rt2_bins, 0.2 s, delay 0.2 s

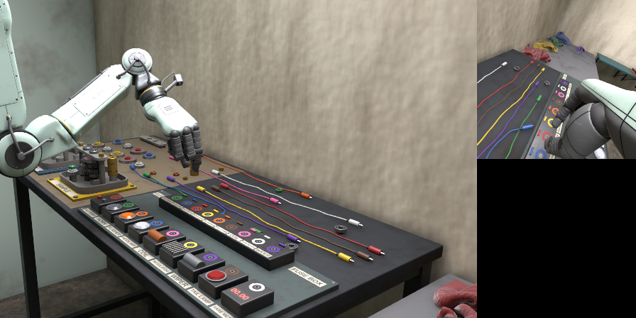R 374 -293 142, 17 -13 -98, -52 -85 3, 8, tips 19 37 148, 21 75 150, 8 52 90, -13 49 80. Base. Camera -654 -830 476, 89 36 -27, 38 -93 2

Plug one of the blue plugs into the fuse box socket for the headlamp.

0 132 115 133 131 151 146 236 128 128 128 128 128 128 128 128 128 128 128 128 128 128 128
